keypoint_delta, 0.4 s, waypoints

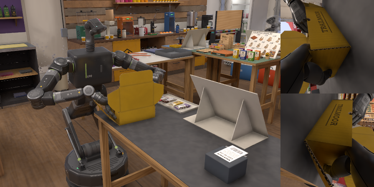R -147 613 1377, 38 64 -66, 88 -4 47, 0, tips 9 37 124, 17 49 125, 4 50 124, -12 54 120, -29 50 109. L 47 608 1491, 32 70 -63, 87 4 48, 4, tips 14 -41 122, 21 -59 123, 5 -60 124, -12 -61 121, -27 -65 109. Base. Camera 643, -1 32 95, 100 2 0

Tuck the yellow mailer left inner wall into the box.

R499513498500499500500499500t508526489i503487494m500497499r500500500l501500500 L490521497509497503517501508t506470483i499510496m500506497r500504499l500500500 B500500500
